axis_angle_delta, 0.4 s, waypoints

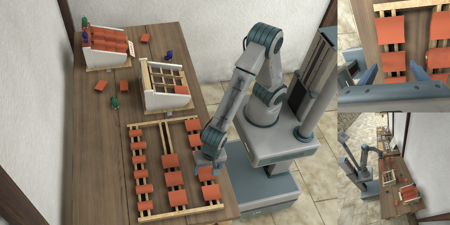R 405 252 60, 0 0 -100, 100 -6 0, 80. Base. Camera 690 795 1169, -14 -60 -79, -97 23 1

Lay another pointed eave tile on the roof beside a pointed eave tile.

position: -0.1 0.0 -2.8; rotation: -0.69 0.71 0.16 0.1
base: 0.0 0.0 0.0
